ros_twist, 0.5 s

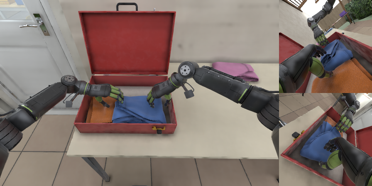R 502 -97 83, 0 -6 -100, -2 100 -6, 48, tips 15 15 124, 21 78 125, 4 78 125, -12 79 121, -27 81 109. L 517 127 75, -1 -50 -87, 1 87 -50, 71, tips 15 -4 124, 21 -89 125, 4 -90 125, -13 -90 121, -28 -91 109. Base. Head 0 48. Camera 103 1 614, 67 0 -74, 0 -100 0

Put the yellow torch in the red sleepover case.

right_twist: {linear: {x: 0.003, y: -0.015, z: 0.093}, angular: {x: 0.12, y: 0.00, z: -0.03}}
right_gripper: {position: 0.048}
right_thumb: {thumb_x: 0.000, thumb_y: 0.000, thumb_z: 0.000}
right_index: {index_x: 0.000, index_y: 0.000, index_z: 0.000}
right_middle: {middle_x: 0.000, middle_y: 0.000, middle_z: 0.000}
right_ring: {ring_x: 0.000, ring_y: 0.000, ring_z: 0.000}
right_little: {little_x: 0.000, little_y: 0.000, little_z: 0.000}
left_twist: {linear: {x: 0.002, y: 0.016, z: 0.082}, angular: {x: 0.09, y: 0.00, z: 0.01}}
left_gripper: {position: 0.071}
left_thumb: {thumb_x: 0.000, thumb_y: 0.000, thumb_z: 0.000}
left_index: {index_x: 0.000, index_y: 0.000, index_z: 0.000}
left_middle: {middle_x: 0.000, middle_y: 0.000, middle_z: 0.000}
left_ring: {ring_x: 0.000, ring_y: 0.000, ring_z: 0.000}
left_little: {little_x: 0.000, little_y: 0.000, little_z: 0.000}
cmd_vel: {linear: {x: 0.000, y: 0.000}, angular: {z: 0.000}}
head: {pan: 0.00, tilt: 0.00}
